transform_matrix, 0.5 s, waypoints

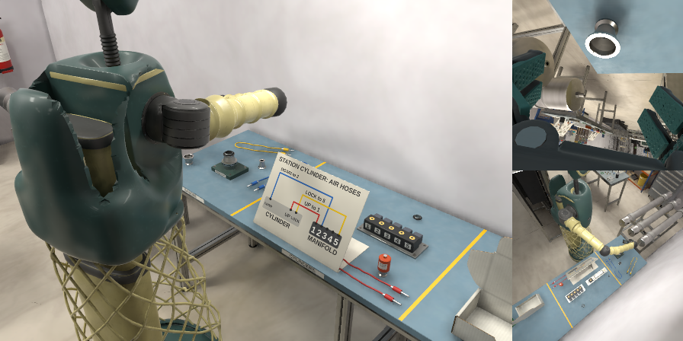R 718 270 125, -43 51 -74, -77 -64 0, 112. Base. Camera -861 -970 1099, 75 43 -50, 48 -88 -3
matrix: 0.474 -0.769 -0.430 0.718 -0.572 -0.640 0.513 0.270 -0.669 0.002 -0.743 0.125; gripper: 0.112
base: 0.000 0.000 0.000

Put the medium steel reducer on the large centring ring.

matrix: 0.478 -0.767 -0.428 0.711 -0.575 -0.642 0.507 0.281 -0.663 0.004 -0.748 0.056; gripper: 0.068
